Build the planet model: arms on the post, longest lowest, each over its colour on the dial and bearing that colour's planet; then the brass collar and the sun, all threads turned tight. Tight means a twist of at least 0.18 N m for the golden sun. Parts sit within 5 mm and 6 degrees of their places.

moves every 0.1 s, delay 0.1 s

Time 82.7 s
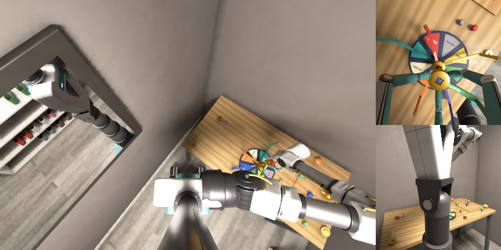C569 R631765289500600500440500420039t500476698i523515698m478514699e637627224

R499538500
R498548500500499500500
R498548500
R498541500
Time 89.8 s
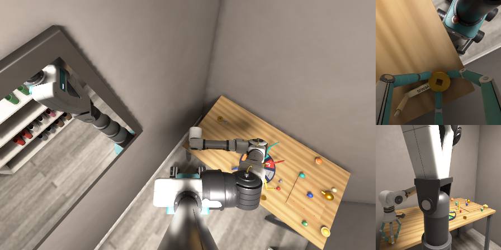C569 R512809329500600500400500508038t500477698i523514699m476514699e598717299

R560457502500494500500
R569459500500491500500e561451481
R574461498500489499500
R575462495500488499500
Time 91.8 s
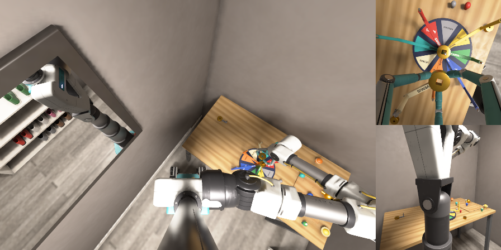C569 R623760295500600500421500439038t500477698i522514699m476515699e638630224

R515514486
Ri459480482m541478482
hold
Rt500526492m540479483
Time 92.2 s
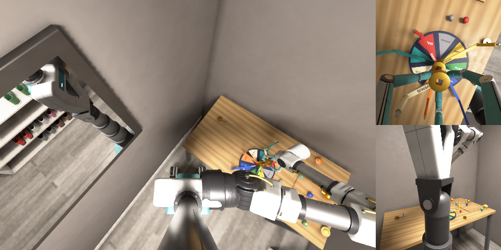C569 R631765288500600500423500436038t500477698i522514699m476515699e637627222

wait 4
R498498500
hold
hold
R499508501500499501500t500525492m541480483e504509504
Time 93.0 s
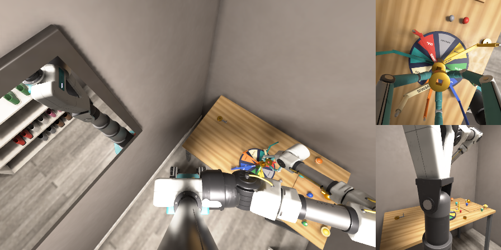C569 R631765288500600500423500436039t500477698i522514699m476515699e637627222

R500519501e506515510
R500534501500498500500e510522518
R499542501500499500500e511526523
R499540500
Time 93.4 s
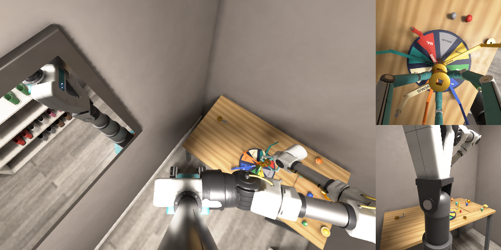C569 R632772289500600500424500435039t500477698i522514699m476515699e639631224

R498533499
R499523499
R498516499
R498509500
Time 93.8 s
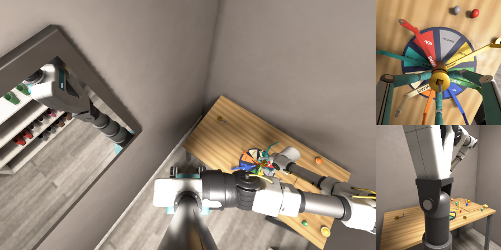C569 R632783289500600500424500435039t500477698i522514699m476515699e641638231

Ri459481482m541480482
hold
R498500500
hold
hold
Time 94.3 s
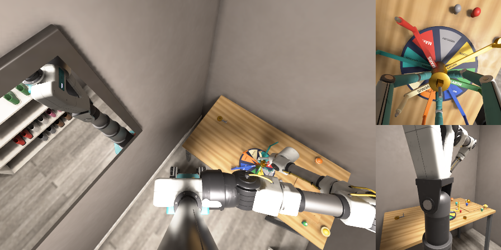C569 R632785289500600500424500435039t500478698i522515699m477515699e642639232

R498499500t500513497i478490493m522489493
R499497500t500501500i500500501m500500501
R499496500t500499500i501500500m499500500
R499493500t500499500i501501500m499501500
R498481500t500498499i500501499m499501499
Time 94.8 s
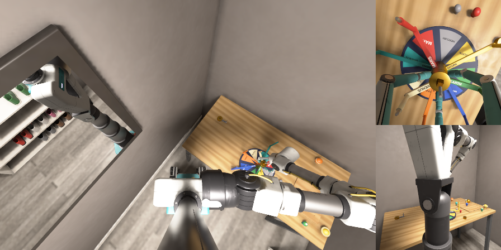C569 R632784289499600500424500435043t500476698i525516700m475516700e642639232

R497466502t500498500i501501500m498501500
R489452514t500492501i505502500m495502500e494483483
R479447528500501500500t500492501m496501500e496492491
R468458546500502500500i503501500e503511509
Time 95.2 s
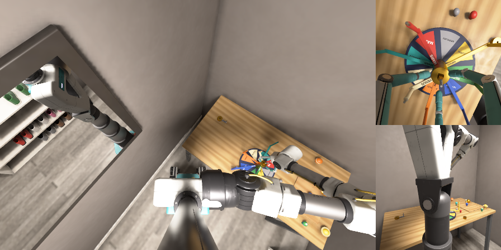C569 R630773292500600500424500435052t500470699i528517700m471518699e640634227

R460475558499504500500t500497500i501500500
R455493567499505500500
R454504570500506500500
R453512570500506500500
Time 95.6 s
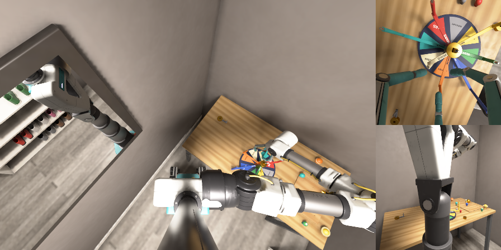C569 R620765307500600500422500438057t500465699i530518700m470518699e643641235

R453517569500506500500
R453521568500507500500
R454524568501507500500e487552568
R454525567501507499500e481547568
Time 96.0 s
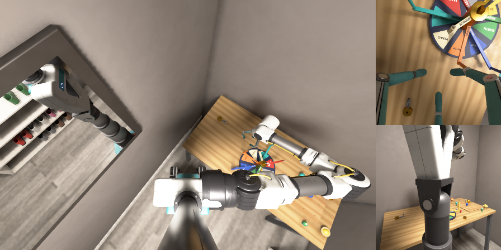C569 R603771333499600499417499444057t500465699i530518700m470518699e642664263

R454525567501507499500
R454525566501507499500
R454526566501506500500
R455527565501506500500
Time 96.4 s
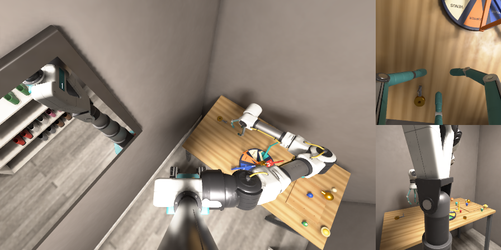C569 R590779353500600499413500450057t500465699i530518700m470518699e636675280

R456528564501505500500
R456531563501505500500
R459533560
R468533545501502499500
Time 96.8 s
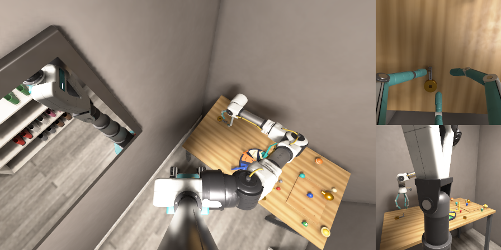C569 R574791377499600499410499456057t500465699i530518700m470518699e617690304

R480531528e466517524
R490521512
hold
R499503500
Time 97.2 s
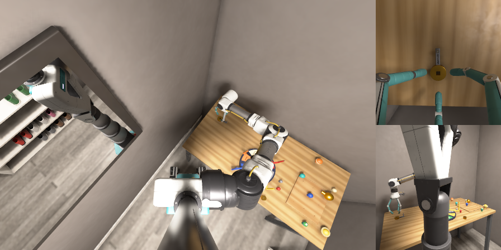C569 R569800386500600499410500457057t500465699i530518700m470518699e609695310

hold
hold
hold
R499498499
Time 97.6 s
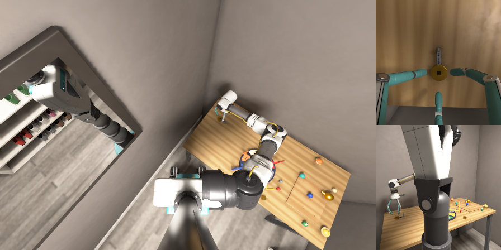C569 R568801387500600500410500457057t500465699i530518700m470518699e608695310

hold
R499497498
hold
hold
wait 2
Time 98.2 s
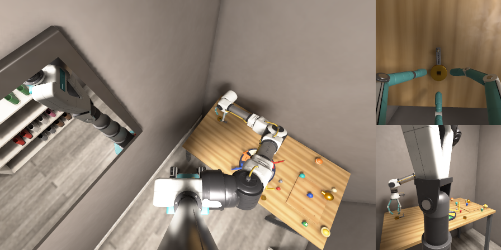C569 R568801386500600500410500457057t500465699i530518700m470518699e608695310

R499512499
R499525499
R499534498
R499532499t500502501i498498500m502498500
R499522498t500504501i496497500m504497500
